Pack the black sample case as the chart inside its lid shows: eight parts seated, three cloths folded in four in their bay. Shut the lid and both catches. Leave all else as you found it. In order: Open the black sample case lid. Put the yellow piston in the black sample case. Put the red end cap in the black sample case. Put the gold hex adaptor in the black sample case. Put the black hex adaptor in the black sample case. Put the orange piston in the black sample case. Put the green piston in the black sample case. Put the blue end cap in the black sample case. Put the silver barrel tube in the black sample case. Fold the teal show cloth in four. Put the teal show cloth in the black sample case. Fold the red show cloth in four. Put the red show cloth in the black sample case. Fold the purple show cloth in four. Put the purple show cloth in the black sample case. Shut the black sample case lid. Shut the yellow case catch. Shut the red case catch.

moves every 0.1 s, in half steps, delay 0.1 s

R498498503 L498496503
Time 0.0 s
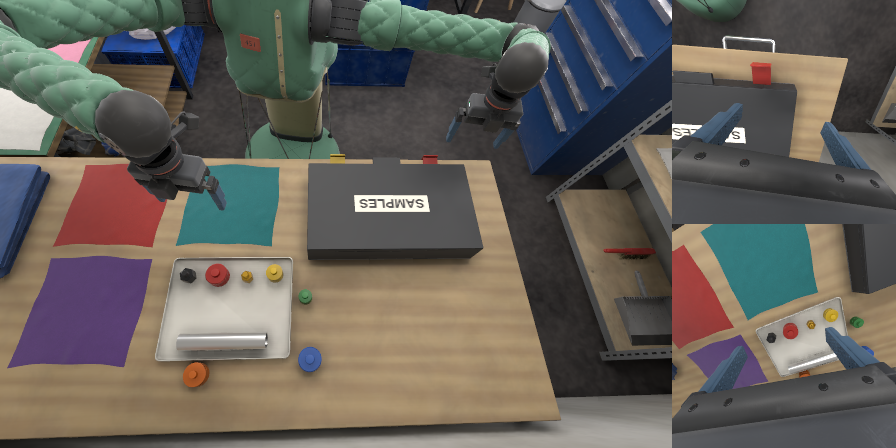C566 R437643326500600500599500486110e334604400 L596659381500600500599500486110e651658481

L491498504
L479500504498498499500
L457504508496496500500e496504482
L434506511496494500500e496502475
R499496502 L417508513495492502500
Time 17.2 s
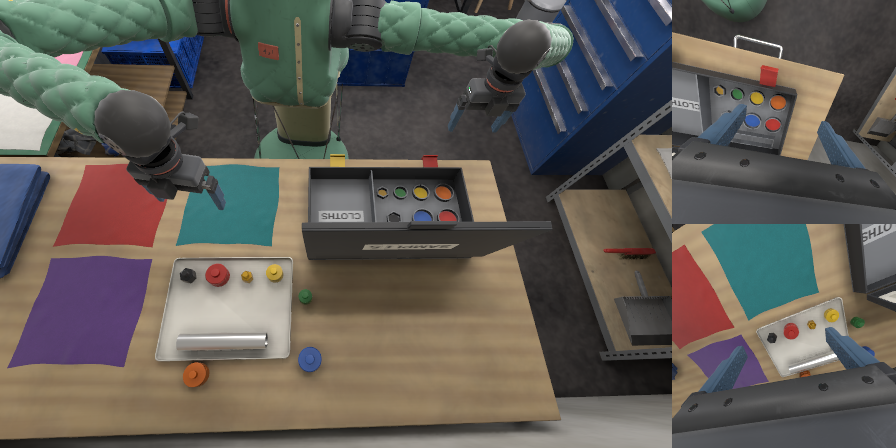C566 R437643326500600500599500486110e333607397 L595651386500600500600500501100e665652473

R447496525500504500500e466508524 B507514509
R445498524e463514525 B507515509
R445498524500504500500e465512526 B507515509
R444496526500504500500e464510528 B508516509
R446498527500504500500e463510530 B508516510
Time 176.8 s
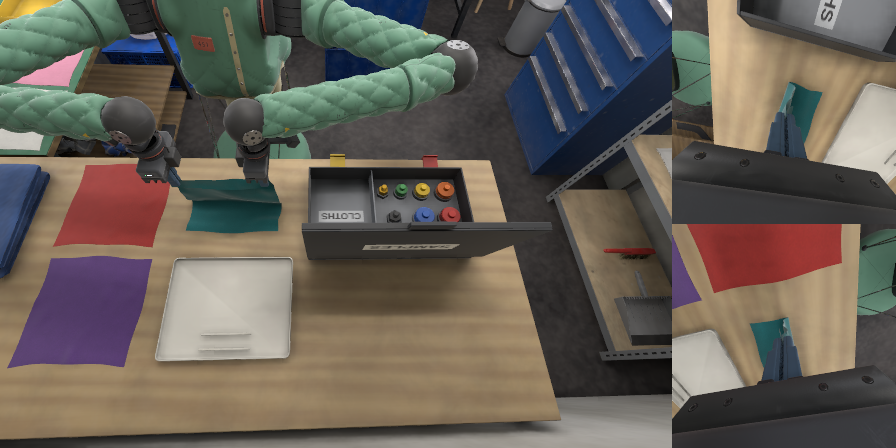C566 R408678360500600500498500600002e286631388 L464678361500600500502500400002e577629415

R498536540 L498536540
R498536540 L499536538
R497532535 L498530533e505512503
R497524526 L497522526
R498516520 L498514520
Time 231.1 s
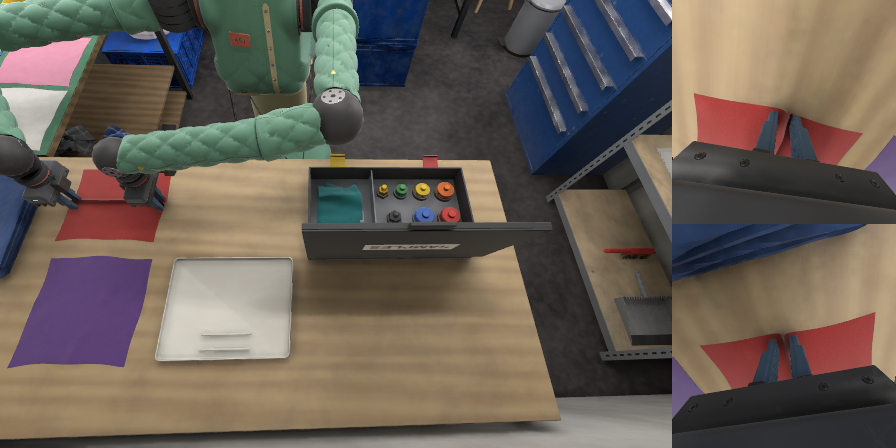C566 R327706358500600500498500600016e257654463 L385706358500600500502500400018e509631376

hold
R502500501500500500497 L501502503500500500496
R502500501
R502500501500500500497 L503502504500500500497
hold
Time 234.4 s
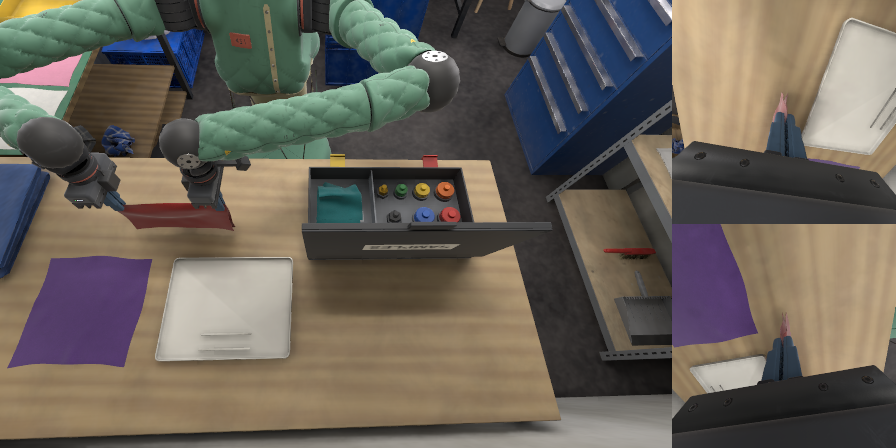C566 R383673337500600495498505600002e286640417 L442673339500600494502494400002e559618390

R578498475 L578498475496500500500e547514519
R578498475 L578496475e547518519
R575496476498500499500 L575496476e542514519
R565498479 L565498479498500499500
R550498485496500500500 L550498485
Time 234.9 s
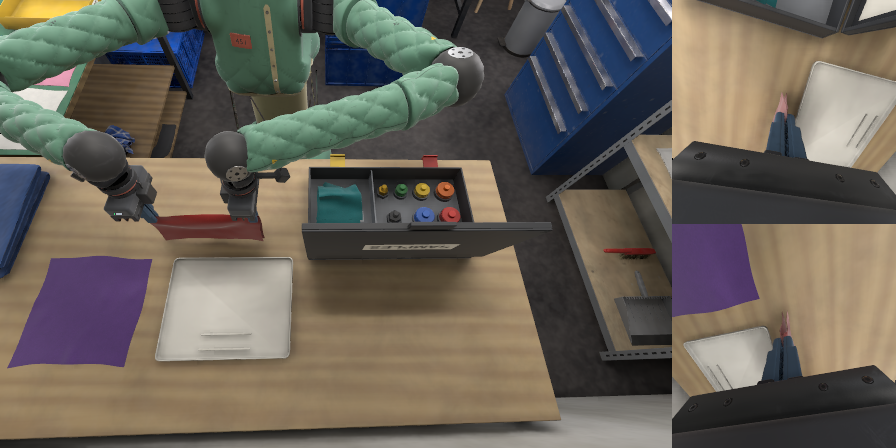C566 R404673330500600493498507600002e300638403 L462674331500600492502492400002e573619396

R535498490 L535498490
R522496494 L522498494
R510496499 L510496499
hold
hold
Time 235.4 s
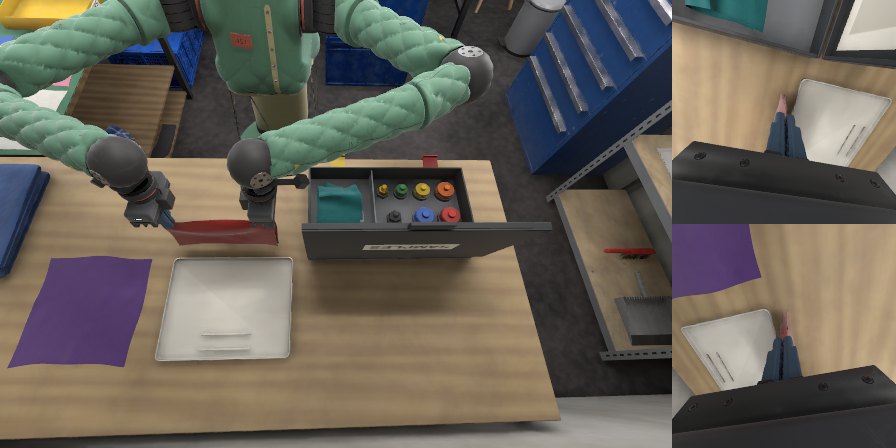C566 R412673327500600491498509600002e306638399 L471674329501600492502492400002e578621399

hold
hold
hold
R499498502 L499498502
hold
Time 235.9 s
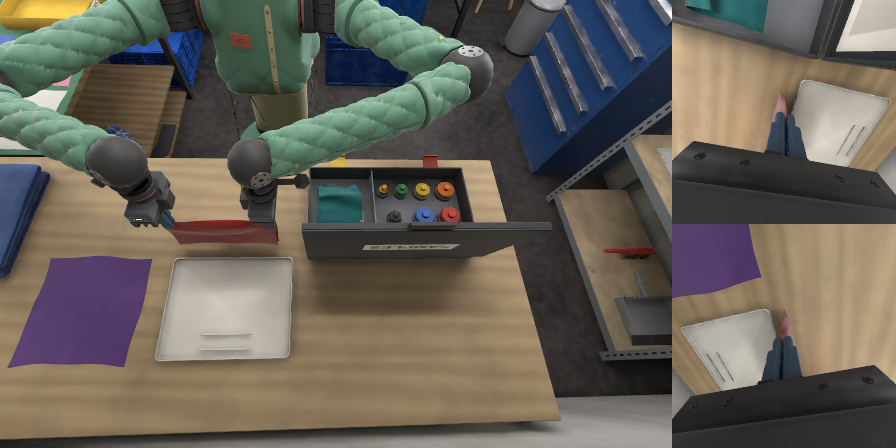C566 R412673327500600491498509600002e306638399 L471674329501600492502492400002e578621399

R499498502
hold
L501496503499500502500
hold
hold
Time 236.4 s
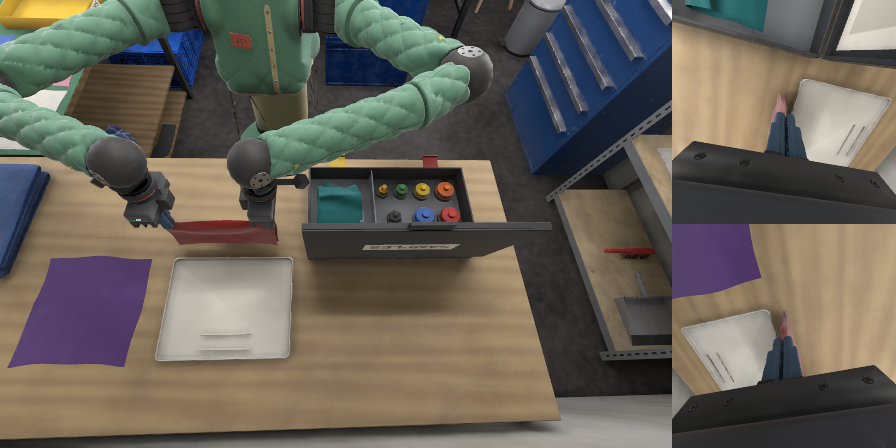C566 R412674327500600491498509600002e306638399 L470674329500600492502492400002e578621399

hold
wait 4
R499502506497500501500e504500497 L502502505496500500500
R500508512494500499500 L501510510494500499500
R500516521489500499500 L500518521489500499500
R500524528484500500500 L499524530484500500500
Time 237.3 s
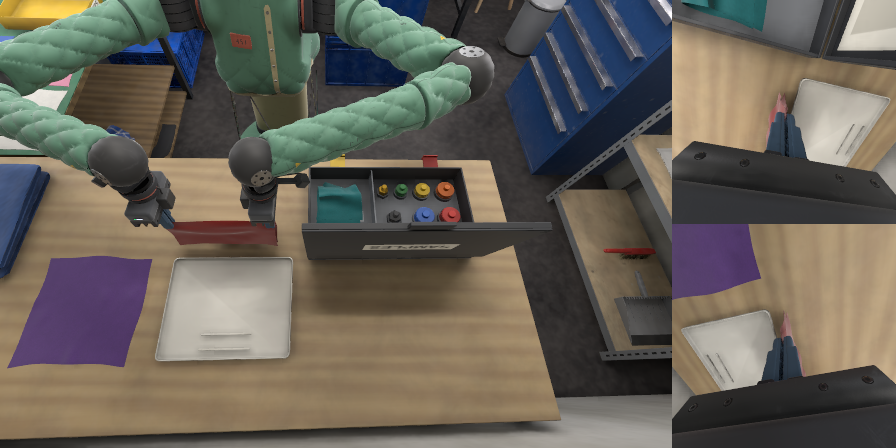C566 R412675328500599489498511599002e305638400 L470675329500599489502489401002e579621400

R500524537483500502500 L500524537484500500500e517508510
R502522542484500500500 L502522542484500500500
R501518544484498500500 L501516544484500500500
R501516544484500500500 L500516546484500500500
R500518546485500498500 L500518546484500500500
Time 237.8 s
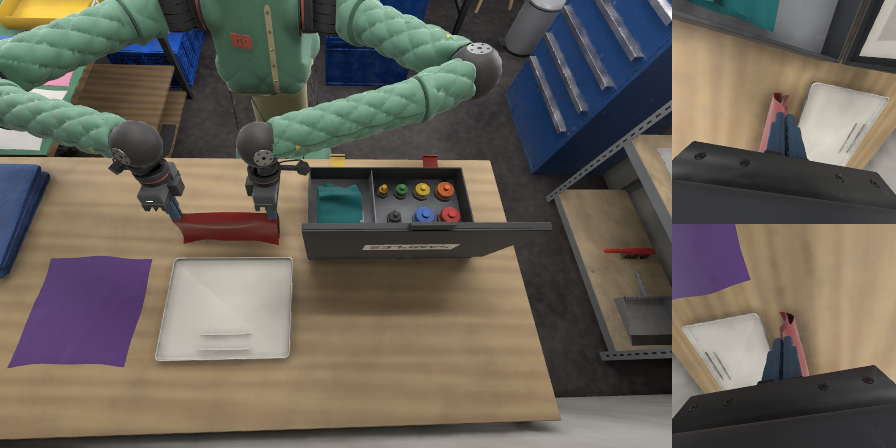C566 R412681337500597475498525597002e298641404 L470681338501597475502475403002e585622404

R501520544485500498500 L501520544485500498500
R500524541487500499500e483514514 L500524541487500499500
R499528538488500500500 L500528537488500500500
R499532534488500500500 L501532535488500500500e504512500
R501534535487500499500 L501534535487500499500
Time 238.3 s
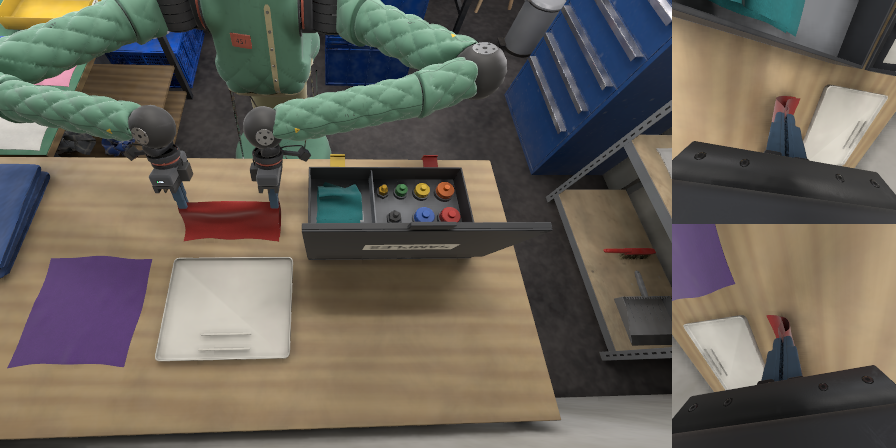C566 R411687348501593463498537593002e292644409 L470687349501593463502463407002e589624406

R501532535488500500500 L499532534487500499500
R499534534488500500500 L500534532488500500500
R500534532488500500500 L500536532488500500500
R501532531488500500500 L500534532488500500500
R500526528490500501500 L500526528491500500500
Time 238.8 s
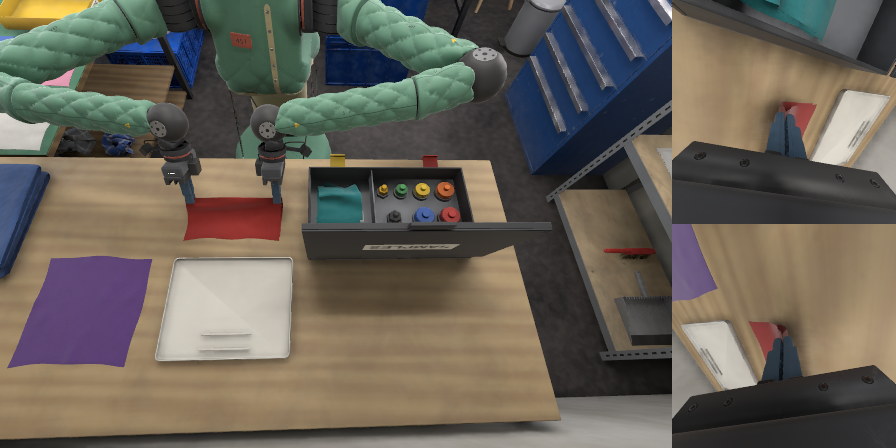C566 R411697356501588453498547588002e289649412 L470697357501588453502453412002e591628407

R499522522493500501500 L501520523493500501500
R500514516496500500500 L500514516494500499500
R501508510496500500500 L500510512
hold
R501498503
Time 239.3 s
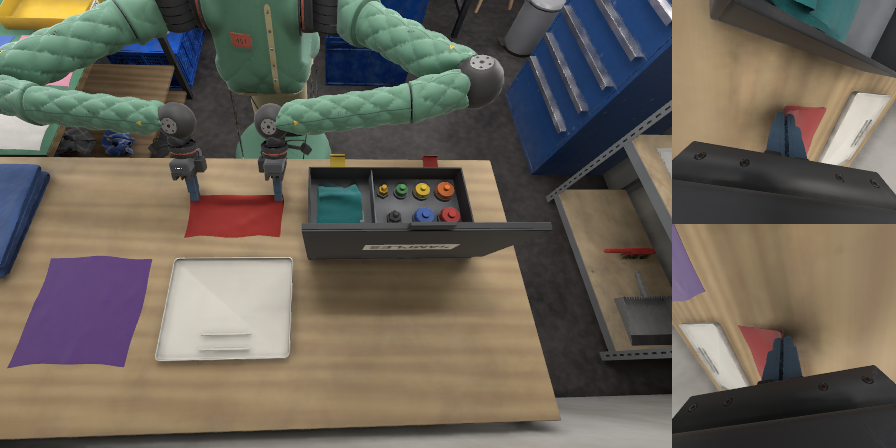C566 R411703361501585447498553585002e287653414 L470703362501585447501447415002e591631406

hold
hold
R499498502500500500520 L502496501499500502520
hold
hold
R502496501
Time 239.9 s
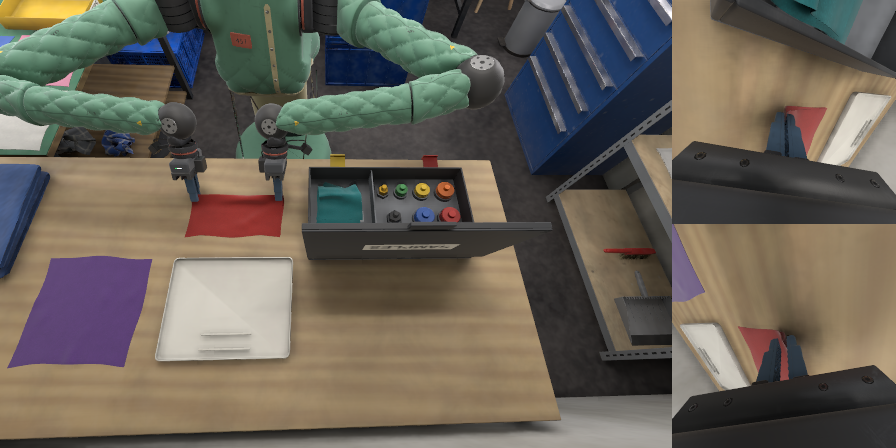C566 R411703361501585447498553585021e287653414 L470703362501585447502447415010e592631406

hold
hold
hold
R501496514502500501500 L499496513503500499500
R500492528504500500500e500494500 L500494528505500498500e497504498
R501484544513500501500e499486502 L500484546513500501500e503490504
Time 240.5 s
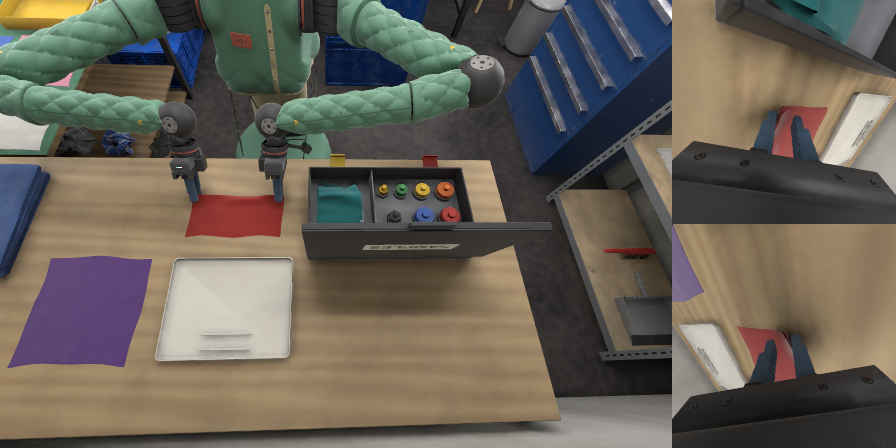C566 R411703363501585448498552585022e287653414 L470703364501586448502448414022e592631406

R500474553523500499500e499482502 L499476555522500501500e502480505
R501464544530500501500 L499462543530500501500
R500458525532500500500 L500458525532500500500
R502458513530500501500 L500458512530500501500
R501464510525500500500 L501464510525500500500
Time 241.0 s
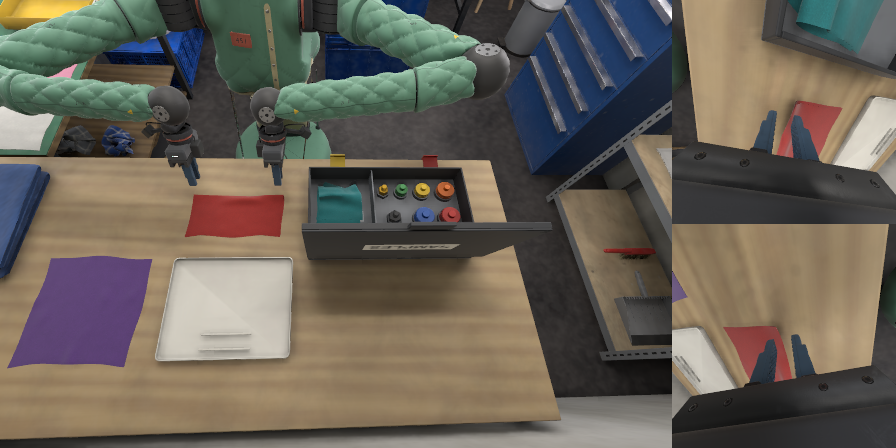C566 R411695372501595468498532595022e287647414 L469695373501595468502468405022e592626408

R502474508518500501500 L502476508518500501500
R502482505512500500500 L500482504511500501500
hold
R501494503 L501494503
hold
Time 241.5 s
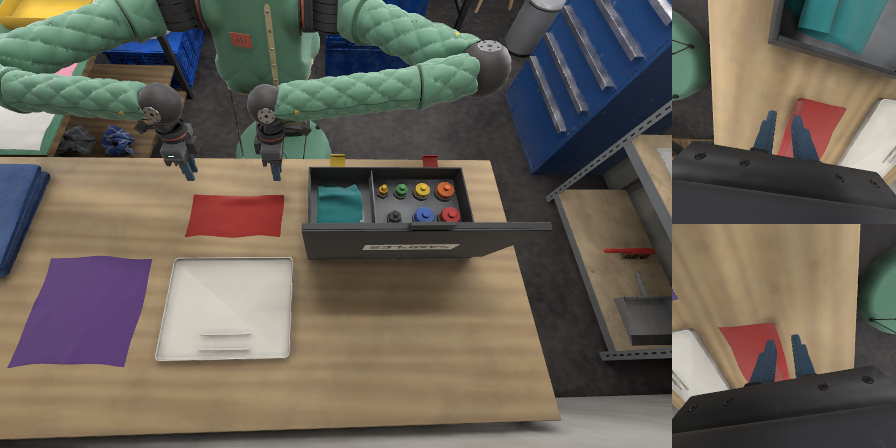C566 R411691373501598479498521598022e288645413 L469691374500598479502479402022e592624408

hold
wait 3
R502500501
hold
hold
hold
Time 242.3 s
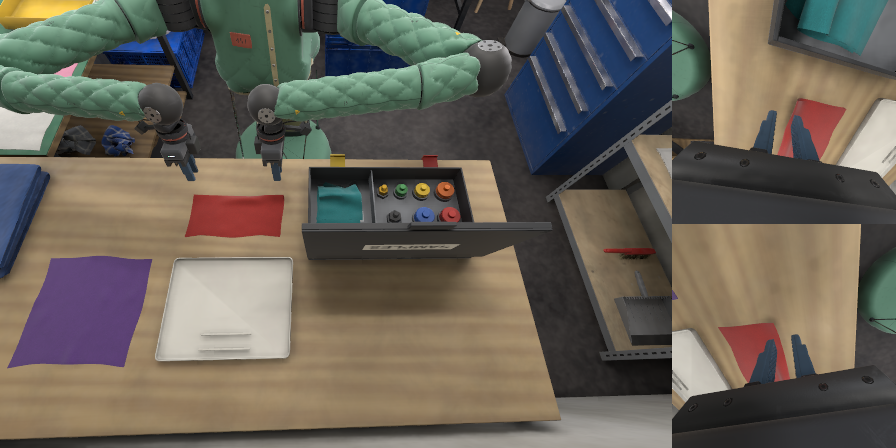C566 R411691373501598479498521598022e289645413 L469690374500598479502479402022e592624409

R503496504502504501526 L498498495500504500526
R505496507502510501500 L495498484503510499500
R509496508503520499500 L493498468504520500500
R513498510504530497500 L490498457504530500500e491514488
R516498512505534498500 L486498451504534500500e484512484
R519498511505534498500 L482498451504534500500e480514479
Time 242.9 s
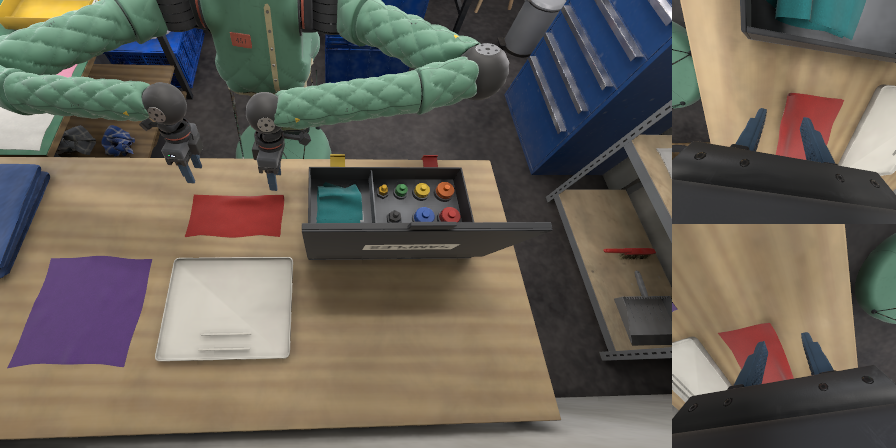C566 R413691374499598481512519597048e291644411 L468691368498598482488482402048e591625407

R523496508505536498500 L479498452505536498500e471512474
R524498507505536498500e528494474 L478498453505536498500
R525498505506534497500 L476496457505536498500
R524498502505534496500 L477496459504536500500
R526498499504536497500 L476498461504536500500
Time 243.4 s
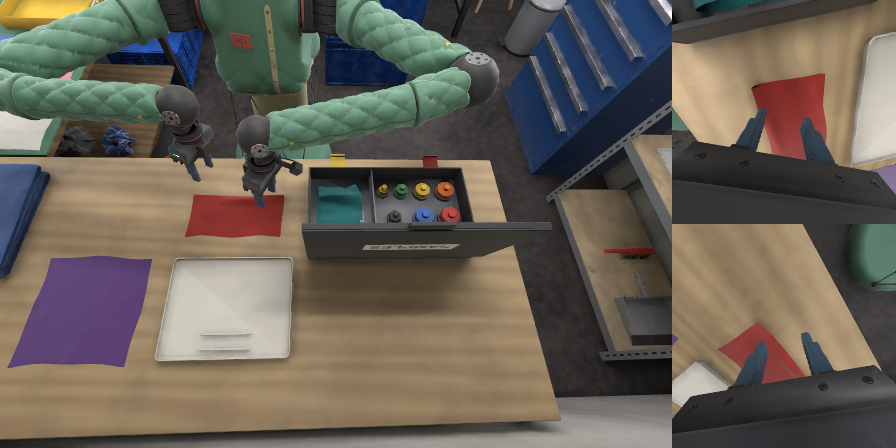C566 R418691376495599487542513590048e298643405 L462691355494599489458487410048e585627402

R527500497504536497500 L474502465504534497500
R528502495505536496500 L474504465504534497500
R529504493503536495500 L474504469504536497500e457510471
R528506491502536497500 L474506472504536497500
R529506489502536497500 L474504474502536497500
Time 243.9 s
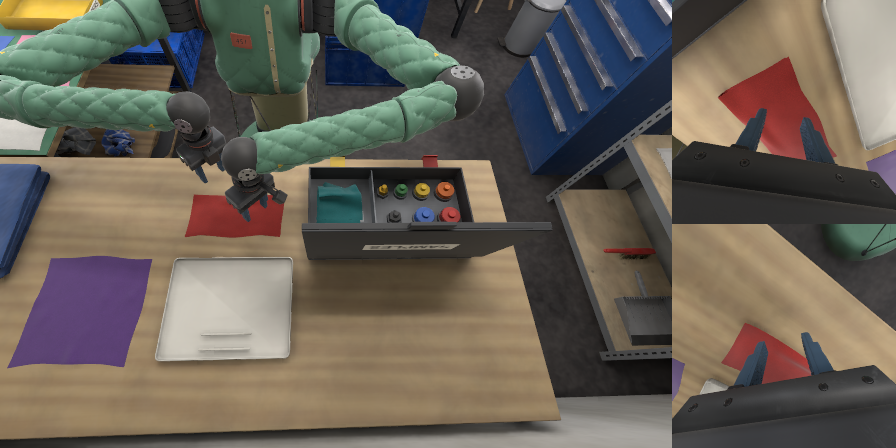C566 R425692374495600493569508572048e304643399 L456692345493600496431492428048e576630395

R528508486502534497500 L475510475502536497500
R527510485500534496500 L474508476501536498500
R528512483500536496500e523508483 L475512479504536497500
R527512481500536496500 L476512482502536497500
R525512480500536496500 L477514485501536498500e462518478
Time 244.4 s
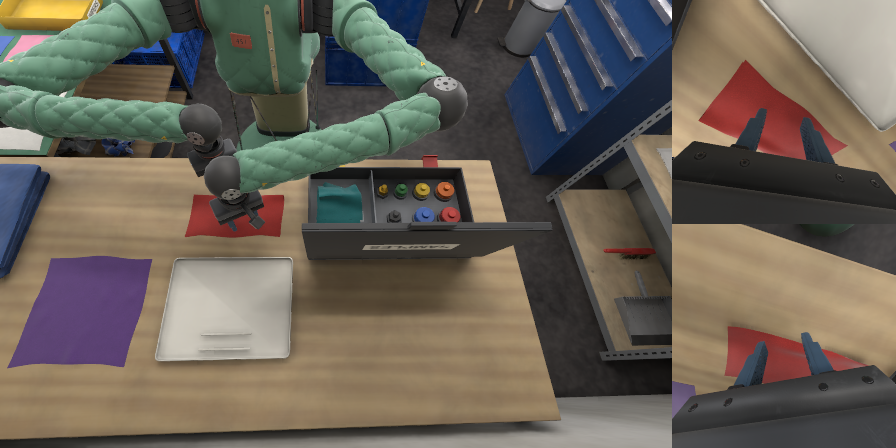C566 R432695370497600496589505546048e311645395 L449695338495600501411496454048e567633390

R523516479500536496500 L477514487501536498500e459512479
R523516476499536497500 L479516488501534498500
R521516475499532497500 L480514491499532497500
R519512479497528496500 L484512491499530497500
R514508483497524496500 L489510496501524498500
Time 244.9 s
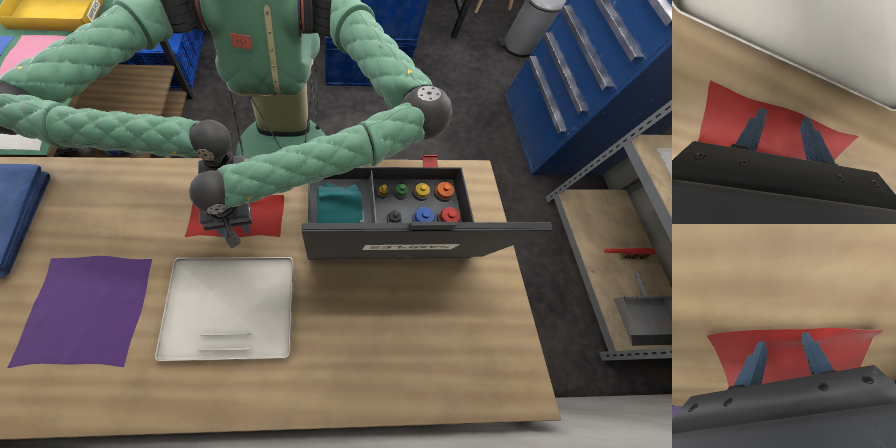C566 R438699363499600497599502516048e316647391 L443699334498600503401499484048e559635385

R510504490499516497500 L492506498501516498500
R506502494501510498500 L497500498500510500500
R504500497
hold
hold
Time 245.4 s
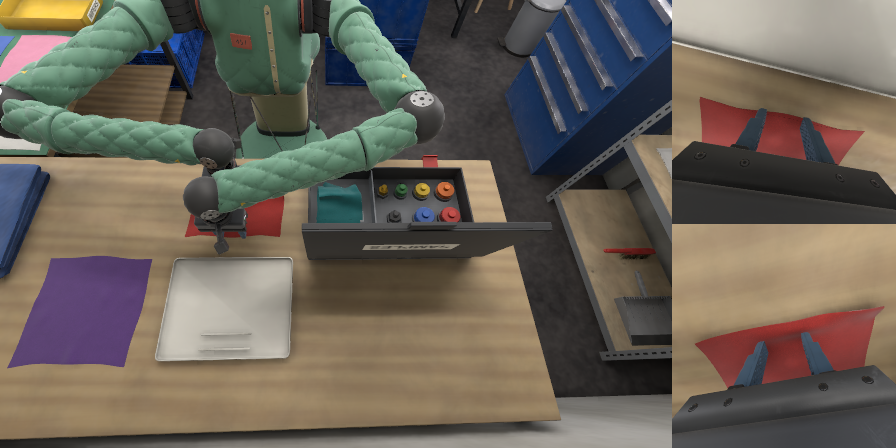C566 R440701360500600497600500502048e318649390 L441701333500600504400500498048e556637384

hold
R500504500 L501498503
R500512500 L501500503498500499500
R500516500502500501500 L501502503
R502514501 L501502503
R502512501 L501504503
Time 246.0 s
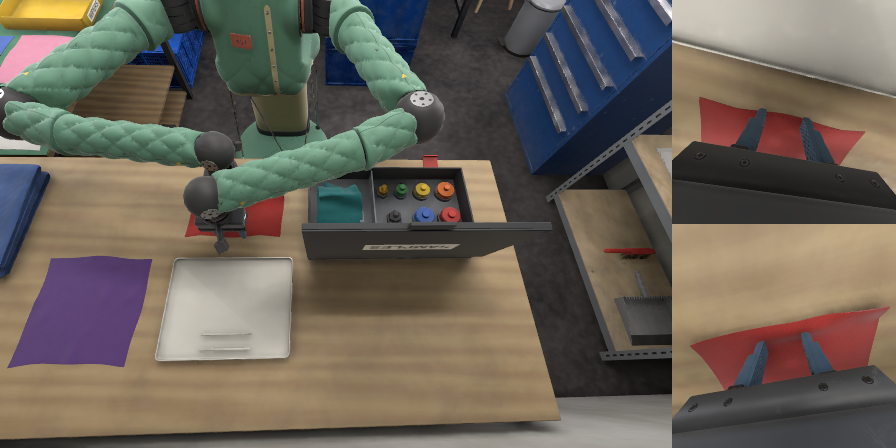C566 R440704360500600497600500502048e318650390 L441702333500600503400500498048e556637384

R502508501 L501504503
R501506503 L501504503
L501504503497500501500
R502500505 L501504503
R502500505
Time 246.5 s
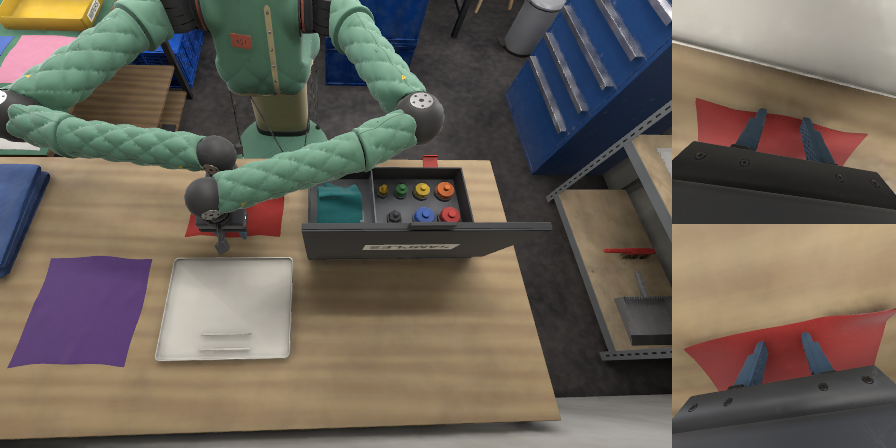C566 R440706360500600498600500502048e318651390 L441704333500600502400500498048e556638384

R502500508 L501500503
R501500510
R501500510
R500502509
L502498501
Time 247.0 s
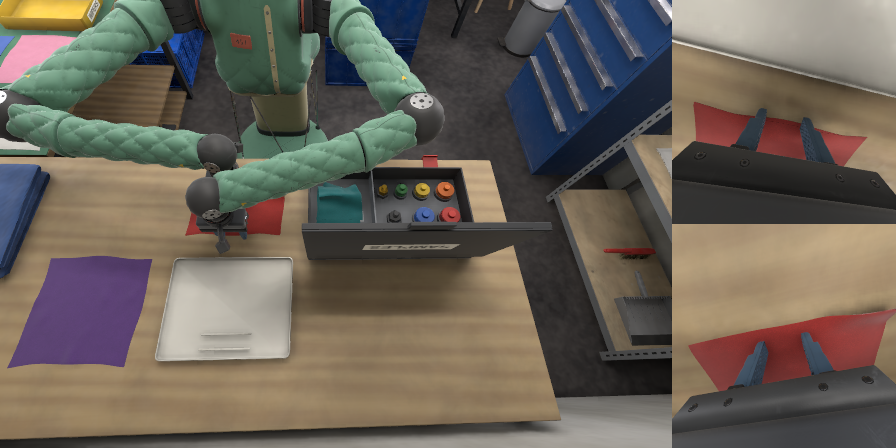C566 R440706361500600498600500502048e318652390 L441704333500600502400500498048e556639384

hold
hold
hold
L502502505
L501506507
L501508507
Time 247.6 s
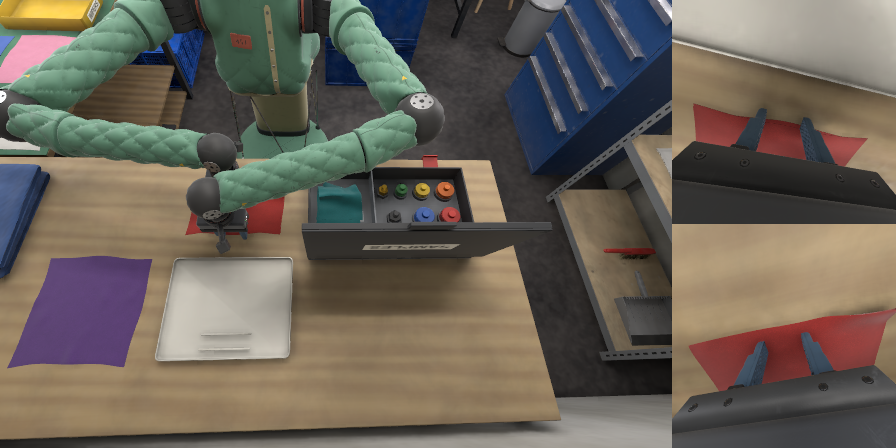C566 R440706362500600498600500502048e318652390 L441705334500600502400500498048e556639384

L500506504
L501504503
L502502501
R502500505
R501500507
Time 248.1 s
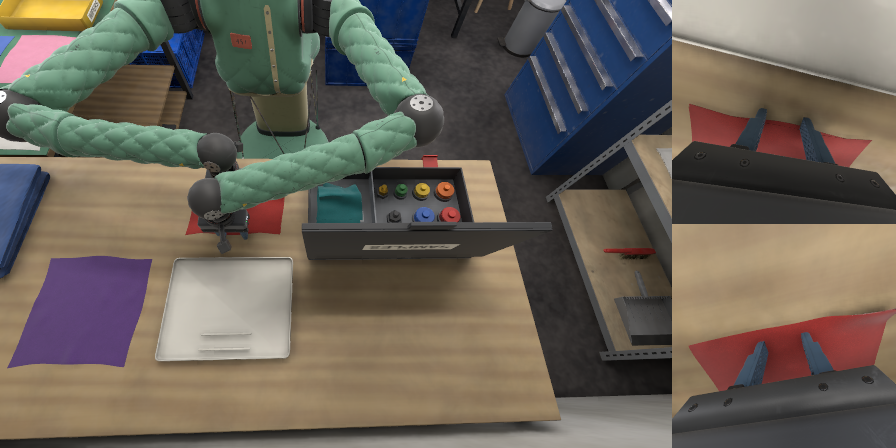C566 R440706362500600498600500502048e318652390 L441707334500600502400500498048e556640384

R500500509
R501500510
R501500510
R501500510
hold
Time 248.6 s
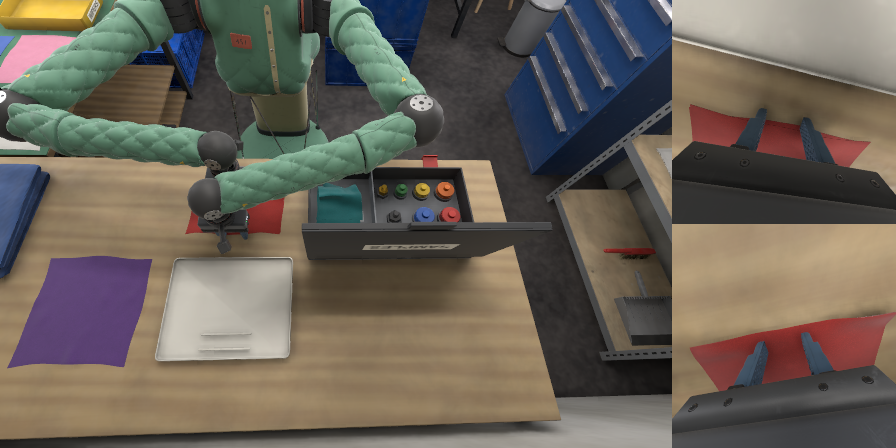C566 R440706363500600497600500502048e317652390 L441707334500600502400500498048e556640384

hold
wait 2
R501494503 L502496501e495502497
R500490504 L501492503e490496497
R501492507 L502492505e495502497
R500496512 L501496507
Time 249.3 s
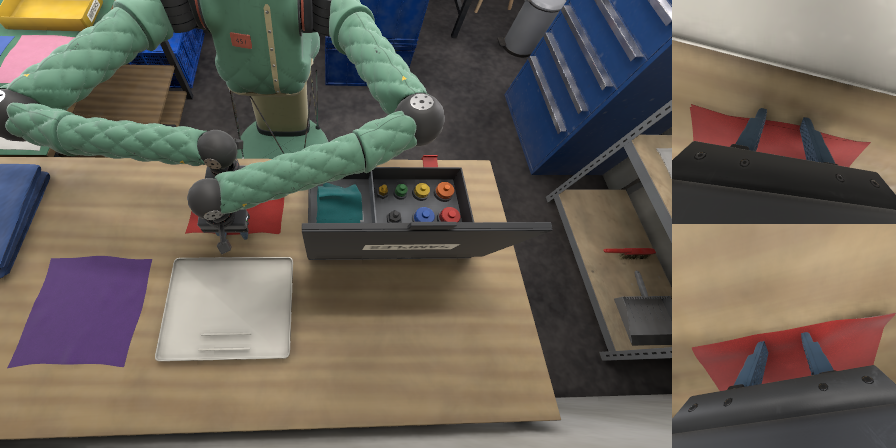C566 R440706364500600498600500502048e317651390 L441706334500600502400500498048e556638384

R501498510 L502496505
R501504507 L500504504
R501504503 L501504503
R502504501 L501504503
hold
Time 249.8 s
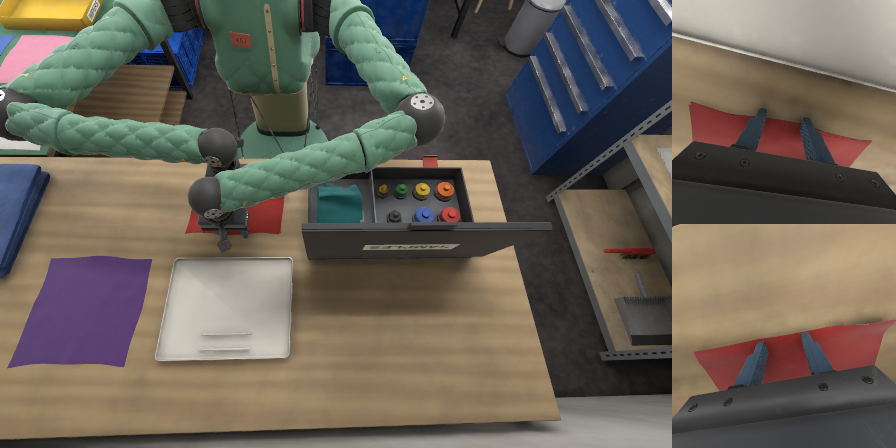C566 R440706365500600498600500502048e317651390 L441706335500600502400500498048e556639384

hold
R502502501500500500492 L500502500500500500492
hold
L500502500
L502502501500500500492
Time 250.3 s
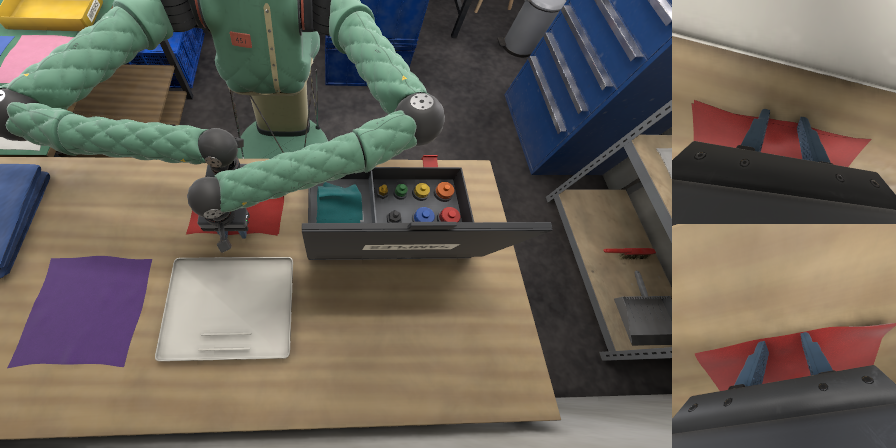C566 R440706365500600498600500502040e317651390 L441706335500600502400500498040e556639384

R502502501500500500492
L502502501498500499492
R501502503500500500492
L500502500499500502492
R500502500500500500492
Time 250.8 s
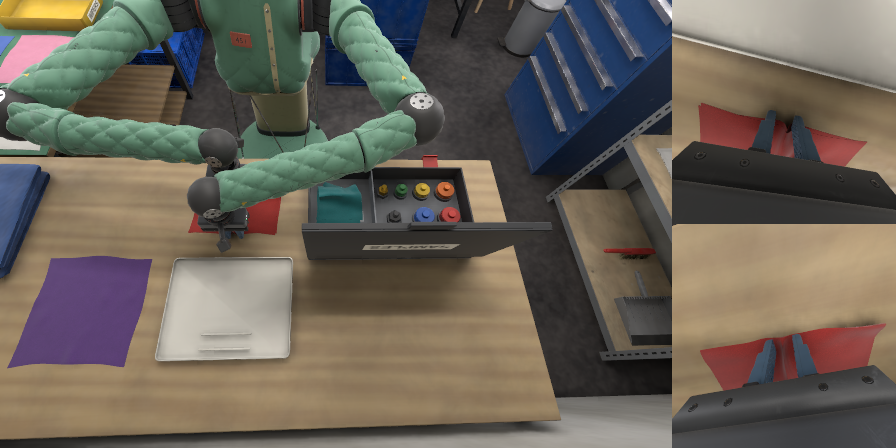C566 R440706365500600498600500502025e317651390 L441706335500600502400500498016e556639384

L502502501500500500493
R499502502500500500492
L501502503500500500497
R501502503500500500496
L501502503500500500497
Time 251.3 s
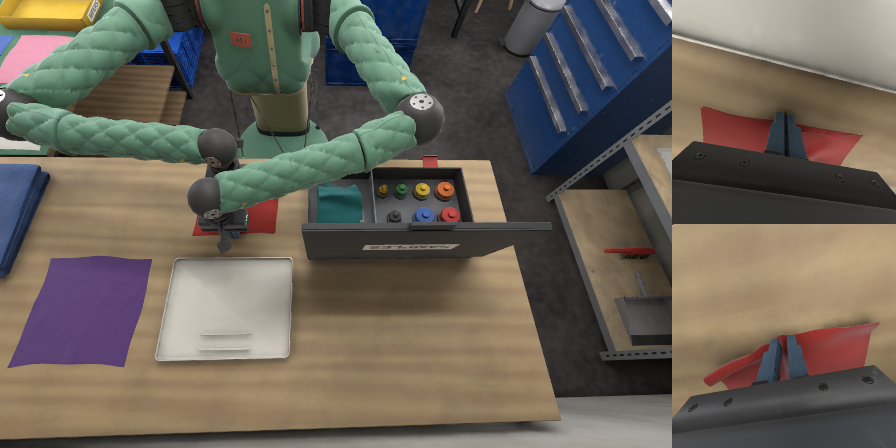C566 R440706365500600498600500502009e317652390 L441707335500600502400500498002e556639384

R501502503502500501497
hold
R501502503500500500497
hold
R501502503500500500497 L502502501
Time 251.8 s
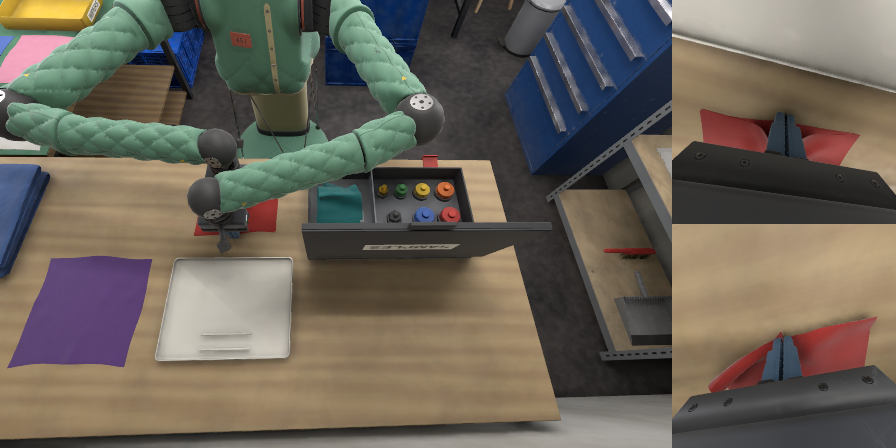C566 R440706365500600498600500502002e317652390 L441707335500600502400500498001e556639384

hold
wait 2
R501496503 L502496501
R501490503 L502490501
R503478504 L502476501
R502464505 L502462501
